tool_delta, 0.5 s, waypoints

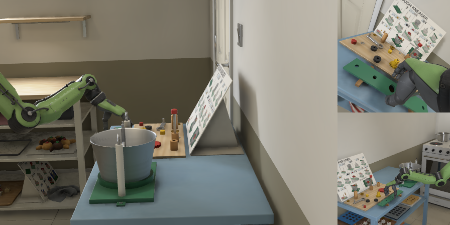R -217 529 1848, 1 100 0, 100 0 -2, 58, tips 15 11 124, 21 83 125, 4 84 125, -12 84 122. Base. Camera 571, -1 24 97, 100 3 0

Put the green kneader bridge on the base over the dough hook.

R500499516500500498499t500502500i500498500m500497500r500497500 B500500500
